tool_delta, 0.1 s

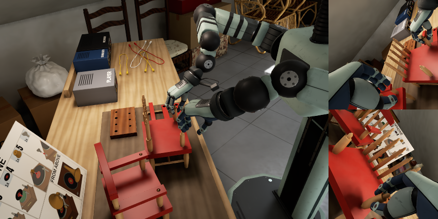R 10 552 743, -18 98 -6, -88 -19 -43, 10, tips 13 28 105, 20 51 105, 5 51 105, -9 36 48. L 54 429 496, -17 98 12, 81 21 -54, 20, tips 13 -23 105, 18 -56 106, 4 -56 105, -10 -56 102. Base. Camera 714, -3 59 80, 100 6 0

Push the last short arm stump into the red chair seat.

R500499506500500500490t501506498i499497499m500498499r500500500 L500500500500500500501t500500500i500500500m500499500r500500500 B500500500
